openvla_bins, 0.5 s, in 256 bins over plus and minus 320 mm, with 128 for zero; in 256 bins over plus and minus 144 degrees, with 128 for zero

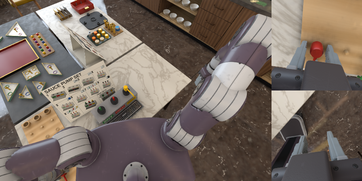R 394 -48 742, 0 47 88, 99 -14 8, 48. L -440 500 749, 1 47 88, 75 -59 31, 46. Base. Camera 1704, 0 -47 -88

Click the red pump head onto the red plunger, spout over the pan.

128 128 128 128 128 128 132 128 128 128 128 128 128 0 128 128 128
